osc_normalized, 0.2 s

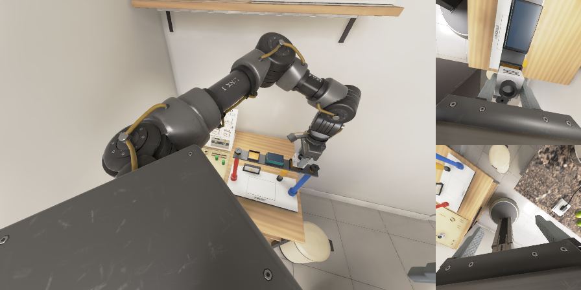R 352 -161 536, 0 0 -100, 0 -100 0, 110. L 588 187 320, 1 -1 -100, 75 66 0, 45. Base. Head 58 49. Camera 92 66 832, 35 56 -75, 85 -53 0

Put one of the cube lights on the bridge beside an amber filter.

[0.000, 0.000, 0.000, 0.000, 0.000, 0.000, -1.00, -0.001, 0.006, -0.074, 0.000, 0.000, 0.000, 0.36, 0.000, 0.000, 0.000, 0.000, 0.000]
